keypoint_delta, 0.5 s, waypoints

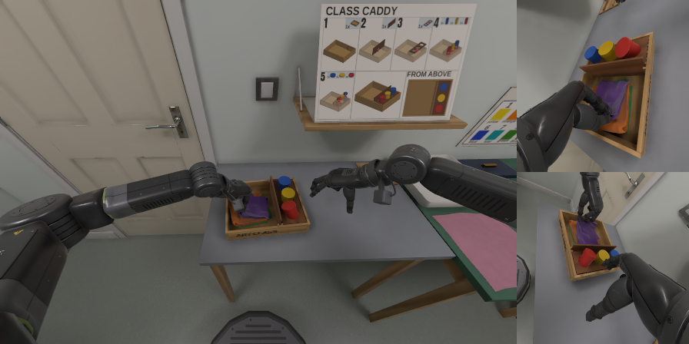R 223 448 334, 0 100 -1, -81 0 59, 96, tips 15 -10 124, 24 104 125, 6 105 126, -10 40 66, -21 39 60. L -61 527 362, -5 100 -5, -69 -7 -72, 0, tips 15 -36 126, 25 -48 125, 6 -51 126, -10 -43 56, -22 -41 51. Base. Head 0 42. Camera 611, 0 70 72, 100 0 0

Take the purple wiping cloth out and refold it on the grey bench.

R500500500t500500500i500500501m500500500r500500500l500500499 L540355564508501517516499507t501481494i497506497m499506497r500500500l500500500 B500500500
